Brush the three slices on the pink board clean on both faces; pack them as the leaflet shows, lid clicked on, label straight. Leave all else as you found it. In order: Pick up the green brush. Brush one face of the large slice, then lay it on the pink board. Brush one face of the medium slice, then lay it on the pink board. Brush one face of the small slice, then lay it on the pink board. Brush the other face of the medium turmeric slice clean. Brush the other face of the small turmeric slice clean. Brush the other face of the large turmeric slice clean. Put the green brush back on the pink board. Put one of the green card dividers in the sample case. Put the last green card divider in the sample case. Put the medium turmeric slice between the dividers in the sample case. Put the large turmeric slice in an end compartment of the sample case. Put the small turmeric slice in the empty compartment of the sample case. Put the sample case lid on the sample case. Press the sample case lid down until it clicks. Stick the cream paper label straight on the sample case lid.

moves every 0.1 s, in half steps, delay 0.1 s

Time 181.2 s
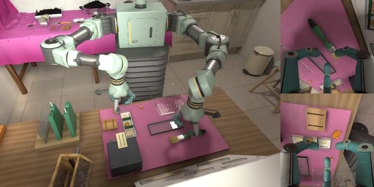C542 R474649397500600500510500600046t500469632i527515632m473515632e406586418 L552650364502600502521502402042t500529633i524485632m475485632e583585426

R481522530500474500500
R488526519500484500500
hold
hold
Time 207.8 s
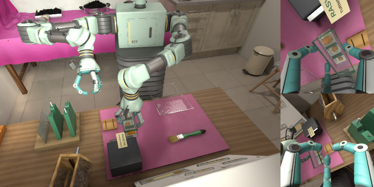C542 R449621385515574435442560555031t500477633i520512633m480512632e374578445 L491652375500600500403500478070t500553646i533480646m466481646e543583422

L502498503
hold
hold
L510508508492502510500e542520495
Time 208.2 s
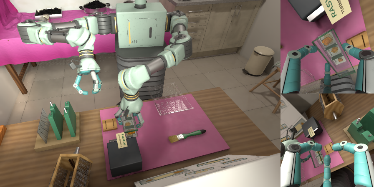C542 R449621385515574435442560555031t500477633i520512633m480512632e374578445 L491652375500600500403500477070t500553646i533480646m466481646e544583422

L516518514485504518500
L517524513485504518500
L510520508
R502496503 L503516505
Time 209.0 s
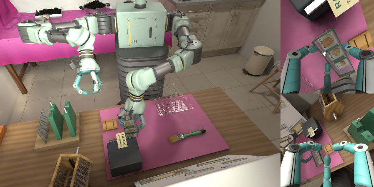C542 R448621385515574435442560555031t500477633i520512633m480512632e374578446 L492658376491599492403489479070t500553646i533480646m466481646e554589421

L494498494507500477500
L496500500508498479500
L497502502507500489500
L502506503508500497500
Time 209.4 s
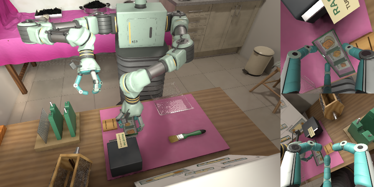C542 R448621385515574435442560555031t500477633i520512633m480512632e374578446 L491658374502600496402501479070t500552646i533480646m466481646e543588422

L506508501507500500500
L504506502
L504502502501500502500
L502500503
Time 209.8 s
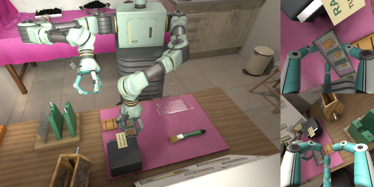C542 R449621385515574435442560555031t500477633i520512633m480512632e374578445 L491659374502600500402502479070t500553646i532480646m466482646e542589422

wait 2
Lt500492500i496506499m500504500
Lt500501500i499500500m500501500
Lt500502500i501499500m499499500
Lt500503500i503499500m497499500
Lt500503500i504499500m496498500
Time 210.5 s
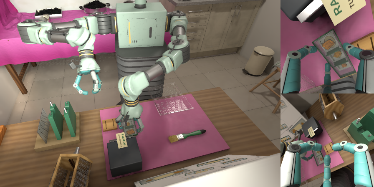C542 R449621385515574435442560555031t500477633i520512633m480512632e374578445 L491660374501600499402501479073t500555646i533479646m465481646e542589422

Lt500507500i512495500m489494500
Li514493500m488492500
Lt500502500
Lt500497500m495496500
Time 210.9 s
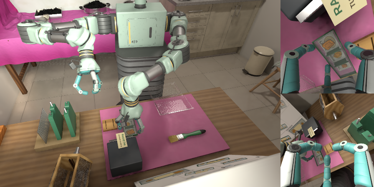C542 R449621385515574435442560555031t500477633i520512633m480512632e374578446 L491660374502600499402501479093t500562646i544474646m455475646e542589422

Lt500494500i503499500
L502494503
L502490503
L502482503
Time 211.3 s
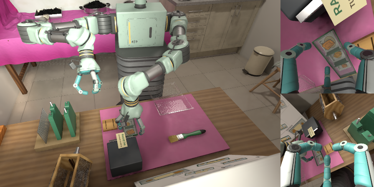C542 R449621385515574435442560555031t500477633i520512633m480512632e374578446 L491660374502600499402501479095t500556646i548472646m452473646e542589422

L502474503
L502474503
L502482503
hold
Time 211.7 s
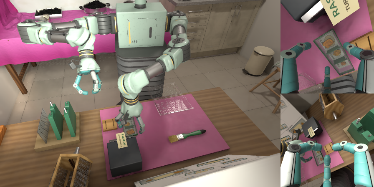C542 R449621385515574435442560555031t500477633i520512633m480512632e374578445 L491656374501600499402501479095t500556646i548472646m452473646e542586422

hold
hold
L500496507t500492500i492505500m508504500
L497494514t500488500i489506500m511506500
L494494518i489506500m511506500
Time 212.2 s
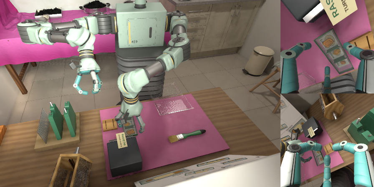C542 R449621385515574435442560555031t500477633i520512633m480512632e374578445 L491656375502600499402501479088t500552647i545474646m455474646e543586422

L494494518t500489500i490506500m511506500
L494496518t500489500i490506500m510506500
L494494518t500489500i490506500m510506500
L493494519t500498500i497502500m503501500
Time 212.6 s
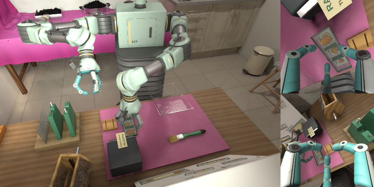C542 R449621385515574435442560555031t500477633i520512633m480512632e374578445 L490655377502600499402501479060t500538647i533481646m468481646e543586422

L493494519t500494498i493504498m507504498
L493494519t500499500i499500500m501500500
L494496518t500494499i494503499m506504499
L496504512t500499501i499500501m500500501
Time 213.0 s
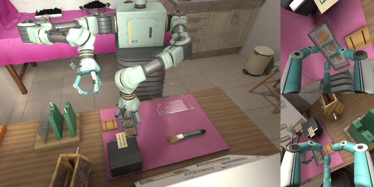C542 R449621385515574435442560555031t500477633i520512633m480512632e374578445 L488655380502600499402501479048t500533646i527484646m473484646e544585422

L500512507t500498500i498502500m502501500
L502516503t500494499i493504498m507504498
L502516503t500500501i501500501m499499501
L502514503t500501501i502499501m498499501
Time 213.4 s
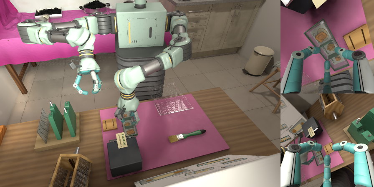C542 R449621385515574435442560555031t500477633i520512633m480512632e374578445 L488657381502600499402501479039t500529646i523487645m477487645e544587422

L502516503
L503520505t500504501m495498501
L502522503t500505502i503498501m495497502
L502526503t500506502i504498501m494497502
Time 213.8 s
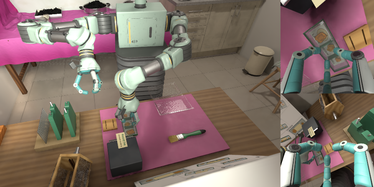C542 R449620385515574435442560555031t500477633i520512633m480512632e374578445 L487657381501600499402500479039t500528645i524486646m477486645e544587422

L502528503m493497502
L502528503t500507503i505497502m492496503
L505530504t500508503
Lt500509503i506497502m491496503
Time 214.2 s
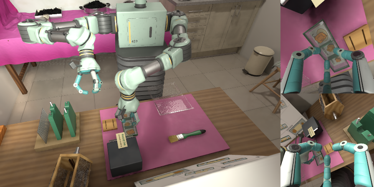C542 R449620385515574435442560555031t500477633i520512633m480512632e374579445 L487658381500600499402500479039t500527645i524485645m477486645e543587422

L505530504t500510503m490496503
Lt500511504i507497503m489495504
Li508497503
Lt500512504m488495505
R502496499 Lt500513504i509496503m487494505
R502484499 Lt500514504m486494505
R502470499e498480504 Li510496503m485493505
R502458499 Lt500515503
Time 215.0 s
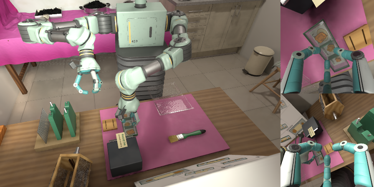C542 R449619385515574435442560555031t500477633i520512633m480512632e374578445 L488657381500600499402500479040t500528646i525485646m477487645e544587422

R500458500 Li509496503m484492504
R500470500 Lt500515503m483491504
Lt500515504i509495503m482491505
Lt500515504m482490505
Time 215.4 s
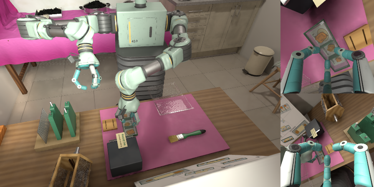C542 R449613385515574435442560555031t500477633i520512633m480512632e374574446 L488657380501600499402500479042t500530646i526485646m476487645e543587422

R502498499 Lt500515504m481489505
Li509496503
Lt500515504m480488504
hold
R501500497 Lt500515503m481488504
hold
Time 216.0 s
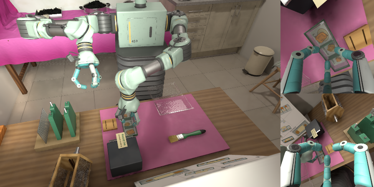C542 R449613385515574435442560555031t500477633i520512633m480512632e374574446 L488657380501600499402500479046t500530647i528484647m473485646e543587422

hold
R501500497 Lt500514503i507497503
Li507497502
Lm483488503
Lm483488504
Rt500497502i502501502m498501502
Rt500485510i513507510m487507510 Lt500513502
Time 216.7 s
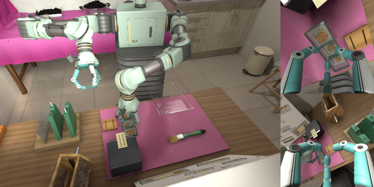C542 R448613385515574435442560555031t500476633i521512633m480512633e374574446 L488657380501600499402500479046t500531647i527484647m472485646e543587422

Rt500467515i531518516m469518516
Rt500455513i544526513m456525513 Lm484488504
Rt500458505i539523505m460523505 Lt500511502i507498502
Rt500471499i524514498 Lt500510502
